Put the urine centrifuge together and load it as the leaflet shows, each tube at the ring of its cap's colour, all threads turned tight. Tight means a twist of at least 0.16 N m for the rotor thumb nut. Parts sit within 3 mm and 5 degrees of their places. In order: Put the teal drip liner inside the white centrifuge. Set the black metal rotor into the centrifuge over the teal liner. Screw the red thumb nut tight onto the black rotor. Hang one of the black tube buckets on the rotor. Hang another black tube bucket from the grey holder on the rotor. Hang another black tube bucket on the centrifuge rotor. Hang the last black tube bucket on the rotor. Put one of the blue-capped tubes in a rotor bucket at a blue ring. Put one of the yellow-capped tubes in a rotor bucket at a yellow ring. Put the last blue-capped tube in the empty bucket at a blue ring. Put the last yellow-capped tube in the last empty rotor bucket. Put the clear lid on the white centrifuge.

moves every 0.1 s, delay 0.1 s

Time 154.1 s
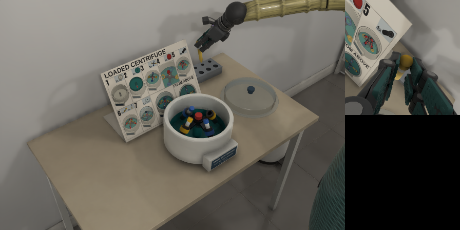C543 R534722594450581529536489593019e681656568

R504498444498483493500
R503499444499483493500
R501497444499483493500
R499497443498484494500
R497498443498484494500
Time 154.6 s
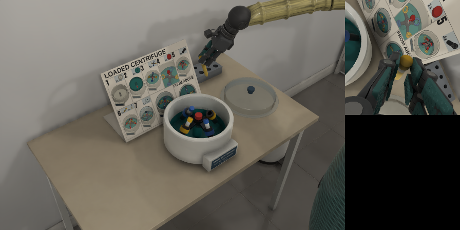C543 R536720564454588512504488599019e681653567

R495498444499483493500
R493498444499483493500
R489498444498484493500
R488499446498484494500
R489503450499483494500
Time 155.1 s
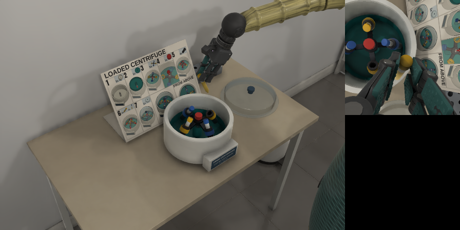C543 R532718534463593497473492596019e670649564

R492509456499483493500
R497516468499483493500
R501523480498484494500
R505522492498488496500
R506517499499493497500
